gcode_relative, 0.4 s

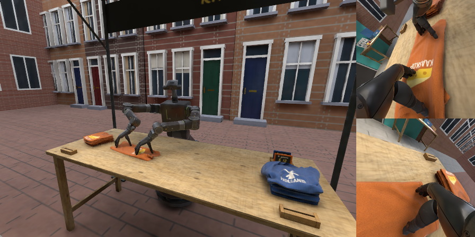R 602 -213 20, -1 0 -100, 64 -77 0, 96, tips 15 -10 124, 21 103 125, 4 103 125, -12 104 122, -28 101 104. L 639 30 21, 0 0 -100, -46 89 0, 96, tips 15 10 124, 21 -103 125, 4 -104 126, -12 -103 122, -28 -103 103. Base. Camera 1568 746 545, -88 -41 -22, -42 91 0

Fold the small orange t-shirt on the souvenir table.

T1 G91 G1 X0.1 Y0.7 Z-4.1
T2 G91 G1 X-0.6 Y-0.1 Z-2.2
